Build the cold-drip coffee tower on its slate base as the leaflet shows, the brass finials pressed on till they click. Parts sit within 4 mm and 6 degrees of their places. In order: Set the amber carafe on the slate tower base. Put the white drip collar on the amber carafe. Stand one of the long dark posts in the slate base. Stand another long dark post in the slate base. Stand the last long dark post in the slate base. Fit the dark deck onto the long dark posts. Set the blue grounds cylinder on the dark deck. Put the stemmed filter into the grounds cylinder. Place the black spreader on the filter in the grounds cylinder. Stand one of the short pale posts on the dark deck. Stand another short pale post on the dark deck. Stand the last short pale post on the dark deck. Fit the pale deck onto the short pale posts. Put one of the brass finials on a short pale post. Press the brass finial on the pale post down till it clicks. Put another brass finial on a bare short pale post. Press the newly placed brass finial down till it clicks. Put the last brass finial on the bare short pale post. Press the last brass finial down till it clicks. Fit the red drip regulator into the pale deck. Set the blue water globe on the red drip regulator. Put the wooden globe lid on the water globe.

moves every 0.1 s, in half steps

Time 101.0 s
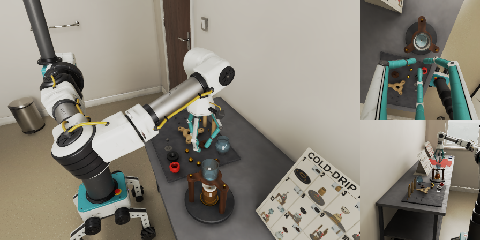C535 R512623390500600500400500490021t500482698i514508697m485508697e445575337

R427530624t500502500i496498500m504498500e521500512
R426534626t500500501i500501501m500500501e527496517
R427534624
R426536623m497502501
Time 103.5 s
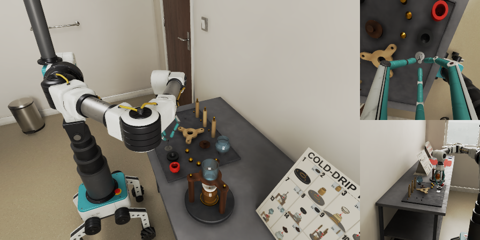C535 R478661450500600500400500490026t500480700i517510700m483510699e472582362

R497526500
R497518500
hold
hold
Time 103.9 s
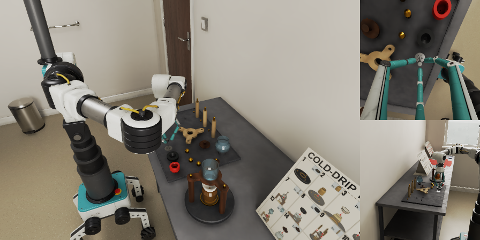C535 R478665450500600500400500490026t500480700i517510700m483510699e472583363

hold
Rt500504500i497498500m502499500
Rt500506500i495497500m504498500
Rt500506500m504498500
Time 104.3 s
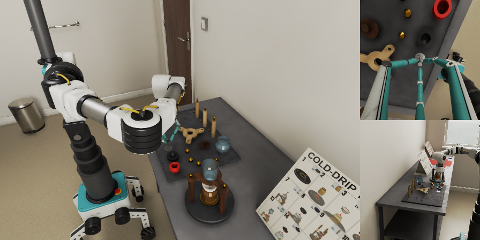C535 R478665450500600500400500490020t500484700i514508700m485509699e472583363

Rt500506500i495497500m504498500
Rt500506500i495497500m504498500
Rt500506500i495497500m504498500
Rt500502499i498499499m501499500
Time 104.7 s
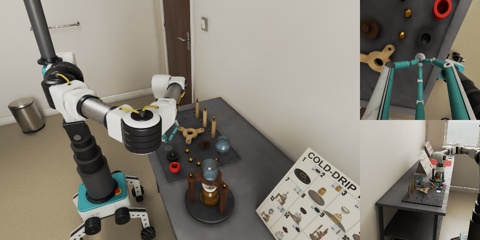C535 R478665450500600500400500490010t500490700i510506700m489507700e472583363

Rt500507497i491495496m508495497
Rt500513494i483490492m516490493
Rt500517493i479487490m521487490
Rm521488490
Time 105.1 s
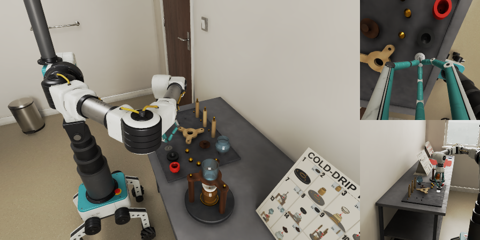C535 R478665450500600500400500490007t500492699i509506699m490506699e472583363

Ri479487490
Rt500512495i482489492m518490492
Rt500510497i485491494m514492494
hold
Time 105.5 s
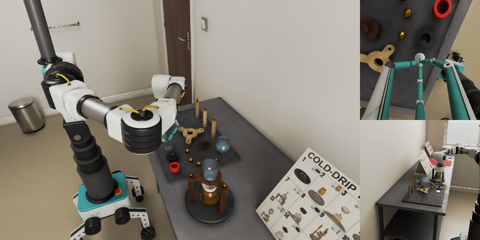C535 R478665450500600500400500490007t500492699i509506699m490506699e472583363

Rm515492494
hold
R499496502
R497480500
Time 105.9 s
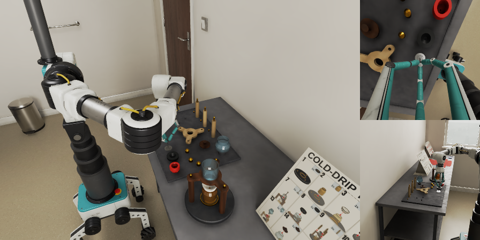C535 R478665450500600500400500490007t500492699i509505699m490506699e472583363

R500460497
R507430485
R516408469
R529394446
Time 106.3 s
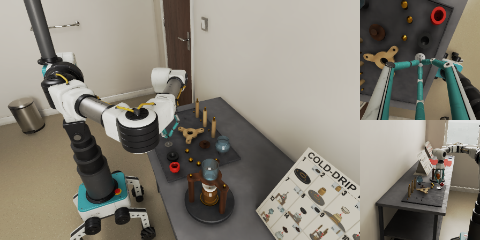C535 R480655447500600500400500490007t500492699i509505699m490506699e470581360

R539392426e446466437
R549398410e435468428
R553406399
R557414394
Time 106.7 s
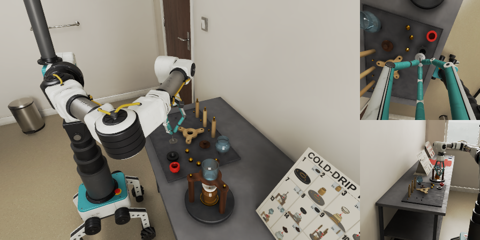C535 R486642436500600500400500490007t500492699i509505699m490506699e462575351

R558420390
R560424388
R561424387
R561424387
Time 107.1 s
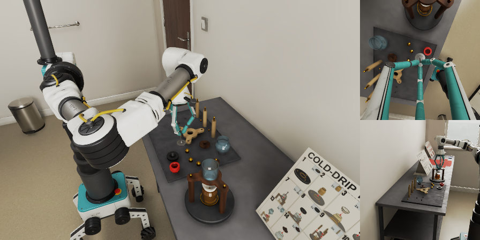C535 R497629416500600500400500490007t500492699i509505699m490506699e453574343

R561424387
R561424387
R561424387
R561424387
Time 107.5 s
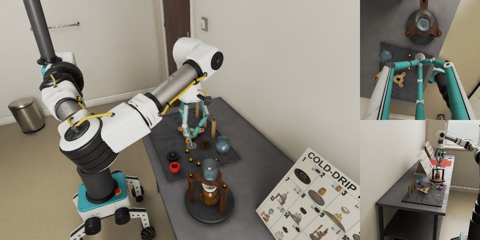C535 R507617399500600500400500490007t500492699i509505699m490506699e448573340

R560426388
R560436388t500511496i484491493m517492493
R557450394t500513495i482489492m519491492
R547480409t500514495i480488491m521490491
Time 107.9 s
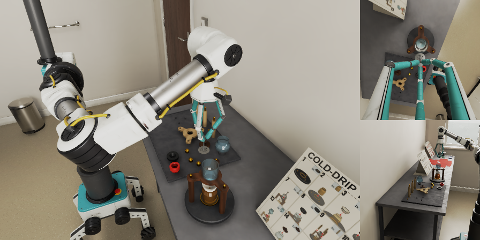C535 R517608382500600501400500490007t500492699i509505699m490507699e448572339

R536510431t500515494i478488490m521489490
R520530457t500512496i481490492m518491492
R511536478
R504530493t500509497i484491494m515492494
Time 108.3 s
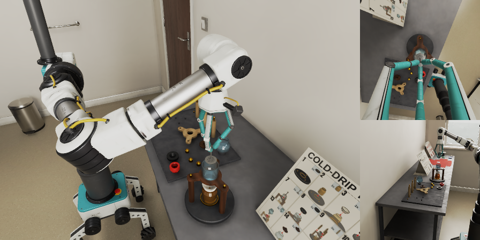C535 R521612375500600500400500490007t500492699i509505699m490507699e447573339

R498520499
Ri484491493
hold
hold
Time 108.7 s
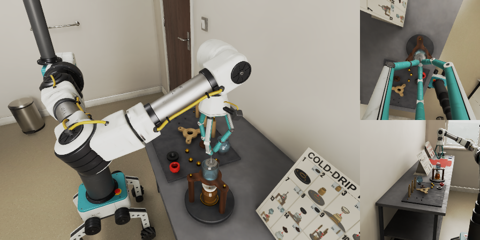C535 R521615374500600500400500490007t500492699i509505700m490506699e446573338

hold
R497510503
R496526505
R496542505
R497554503500500503500
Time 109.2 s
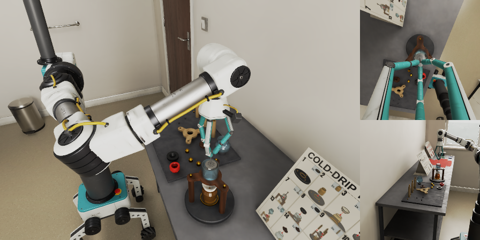C535 R521617375500600500400500490007t500492699i509505700m490506699e445574338

R497560503e494506495
R499562502499500504500
R499558502
R497550500
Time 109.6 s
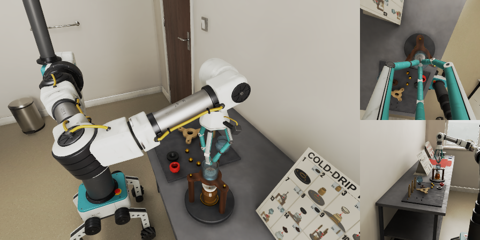C535 R521627375498600499400498490007t500492699i509505700m490506699e445575337

R499538502
R496528502
hold
hold
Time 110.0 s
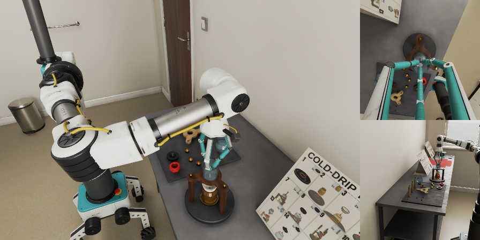C535 R521633375498600499400498490007t500492699i509505700m490506699e444576337

hold
hold
hold
Rt500505498i492496497m508496497
Rt500499500i500500501m500500501
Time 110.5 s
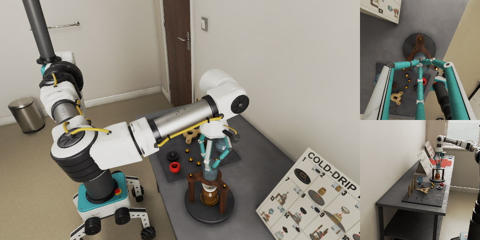C535 R521634375498600499400498490008t500491699i509505700m490507699e444576336

Ri501500500m499500500
Rt500499500i501501500m499501500
R499498502t500498499i502501499m498501499
Rt500498500i502501500
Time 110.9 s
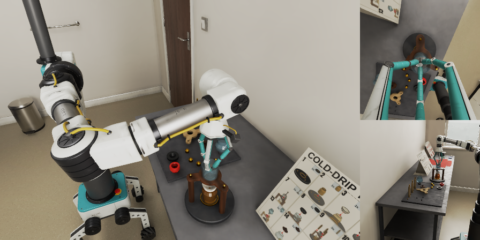C535 R521633375498600499400498490012t500489699i510506699m488507699e444576337

Ri503501500m498501500
Ri503502500m498502500
R497490500m497502500
R497476500t500498500i503502501m497502501
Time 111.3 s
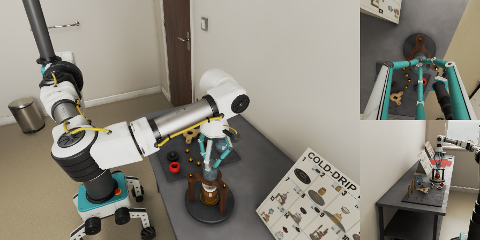C535 R521633375498600499400498490013t500488699i511506699m488508698e444576337

R495454506t500491500i508505501m492504501
R488430514t500487500i510506500m489505500
R477424533t500485500i512507500m487507500
R460434560t500484500i513507500m486508500
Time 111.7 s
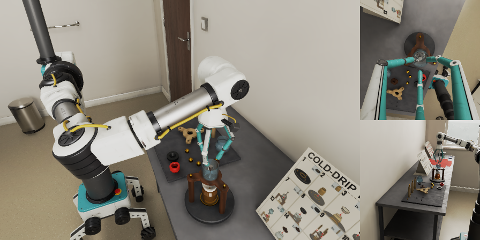C535 R520624377498600499400498490045t500472699i524514700m474515699e445575337

R444462586t500484500i514508500m486508500
R431494607m491505500
R427522616500500500500m497502500
R424542619
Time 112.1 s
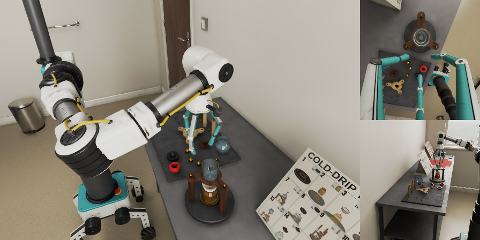C535 R512622390498600499400498490071t500459699i536521699m463521699e446575338

R422552618
R424560616501500498500
R424566613e518502510
R426572613e521500512
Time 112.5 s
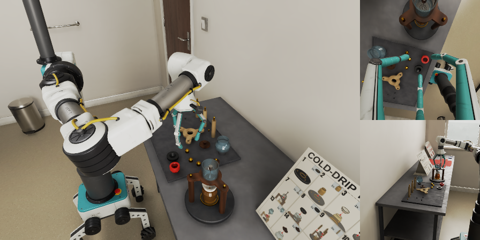C535 R499633410499600499400499490071t500459699i536521699m464521699e449576340

R429580607503500500500
R433588603
R437598594503500500500
R444610583
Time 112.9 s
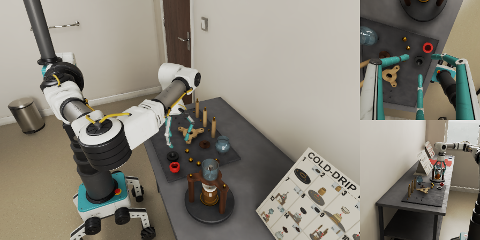C535 R489647426500600499400500490071t500458699i536521699m464521699e454577344

R455614567
R467612548
R478598529501500498500
R487576515
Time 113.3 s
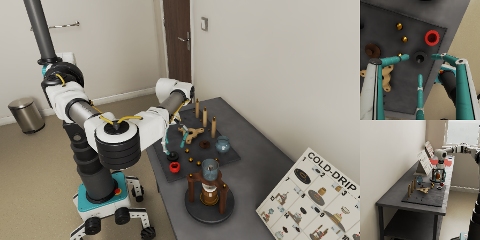C535 R485664433500600500400500490071t500458699i536521699m464521699e460582349

R492552506
R495532503
R497516503
hold
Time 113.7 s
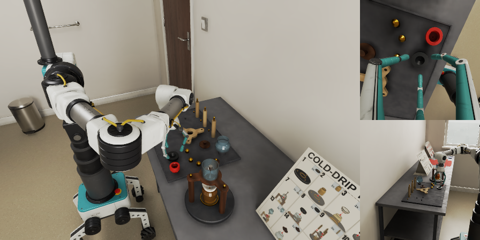C535 R484669433500600500400500490071t500458699i536521699m464521699e460584349

hold
hold
R497498500
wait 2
R497508500
R497518500
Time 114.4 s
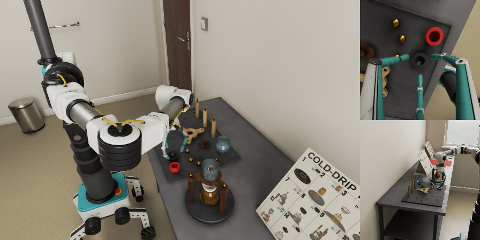C535 R484670433500600500400500490071t500458699i536521699m464521699e460584349

R497530500e500500500
R497534500e498506499
R499532502e500504500
R499526502
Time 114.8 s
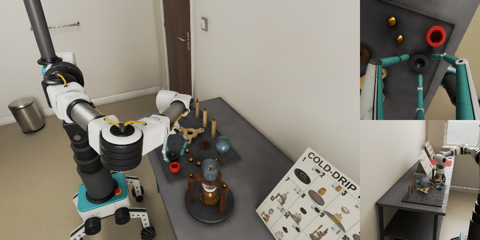C535 R484675433500600500400500490071t500458699i536521699m464521699e460585350

R499516502
hold
hold
Rt500503500i498499500m502498500
Rt500505500i496498500m504497500
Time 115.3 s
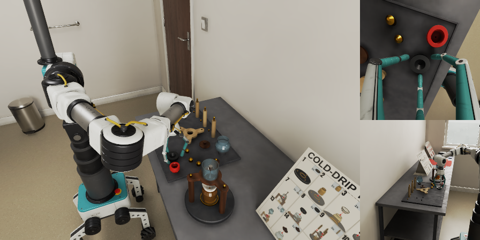C535 R484677433500600500400500490070t500459699i536521699m464521699e461585350

hold
Rt500505500i496497500m504498500
Rt500505500i496497500m504498500
Rt500505500i496497500m504498500
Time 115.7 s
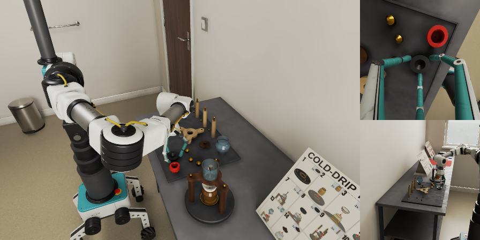C535 R484677433500600500400500490057t500466699i531517700m469518699e461585350

Rt500505500i495498500m504498500
Rt500505500i495498500m504498500
Rt500501500i498499500m501499500
Rt500508498i489493497m512493497
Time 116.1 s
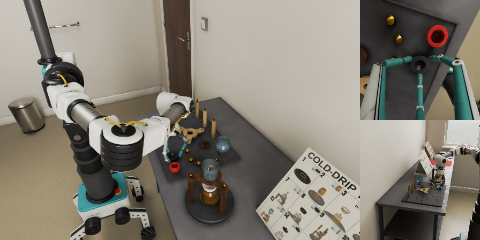C535 R484677433500600500400500490052t500469700i529517700m471517700e461585350

Rt500516495i479487493m522487493
Rt500521494i473484491m527484491
hold
Rt500519495
Rm527484491
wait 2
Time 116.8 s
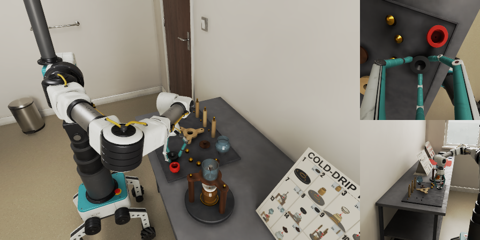C535 R484677433500600500400500490049t500471699i527516699m472517699e461585350

R497480500
R498458499
R502424494
R505398488
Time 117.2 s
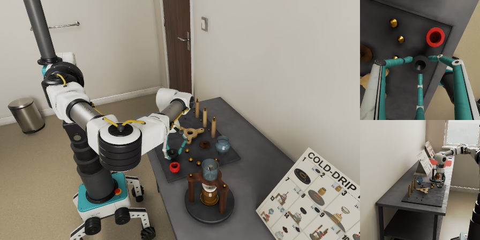C535 R485671433500600500400500491049t500471699i527516699m472517699e460584349

R513378475
R522368461
R533368444
R541374432
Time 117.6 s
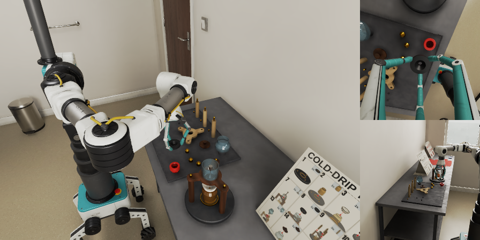C535 R489651426500600500400501490049t500471699i527516699m472517699e456579345

R548384420
R554394410
R559406401
R563414394
